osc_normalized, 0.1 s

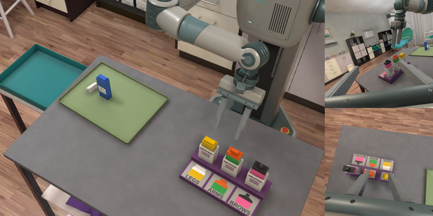R 645 87 247, 37 0 -93, -1 -100 0, 59. L 488 423 248, 75 -66 -7, -66 -74 -12, 128. Base. Camera 1344 289 1243, -53 -33 -78, -53 85 -1

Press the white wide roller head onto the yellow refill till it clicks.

[-0.012, -0.140, 0.005, 0.008, -0.006, 0.078, 0.08, 0.001, -0.003, 0.001, 0.000, 0.000, 0.000, -1.00, 0.000, 0.000, 0.000]
